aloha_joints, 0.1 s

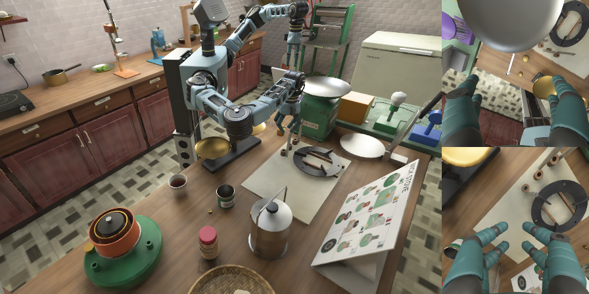R joints 82 48 -74 110 89 -102 43, 441 -175 234, -1 -1 -100, 95 32 -1, 21, tips 19 -19 131, 19 19 131, -19 19 131, -19 -19 131. L joints 140 41 -114 96 -53 98 -40, 435 184 418, 0 0 -100, 0 -100 0, 112, tips 19 66 131, 19 -66 131, -19 -66 131, -19 66 131. Torso joints 749. Base. Camera 405 -1081 815, -23 76 -61, 97 25 -5
[2.451, 0.719, -1.989, 1.680, -0.924, 1.711, -0.703, 1.00, 0.019, 0.066, 0.131, 0.019, -0.066, 0.131, -0.019, -0.066, 0.131, -0.019, 0.066, 0.131, 1.440, 0.840, -1.295, 1.927, 1.556, -1.778, 0.747, 0.19, 0.019, -0.019, 0.131, 0.019, 0.019, 0.131, -0.019, 0.019, 0.131, -0.019, -0.019, 0.131, 0.749, 0.000, 0.000, 0.000]

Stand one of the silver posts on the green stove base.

[2.451, 0.719, -1.989, 1.680, -0.922, 1.711, -0.703, 1.00, 0.019, 0.066, 0.131, 0.019, -0.066, 0.131, -0.019, -0.066, 0.131, -0.019, 0.066, 0.131, 1.415, 0.661, -1.338, 1.780, 1.476, -1.728, 0.793, 0.19, 0.019, -0.018, 0.131, 0.019, 0.019, 0.131, -0.019, 0.019, 0.131, -0.019, -0.018, 0.131, 0.749, 0.000, 0.000, 0.000]
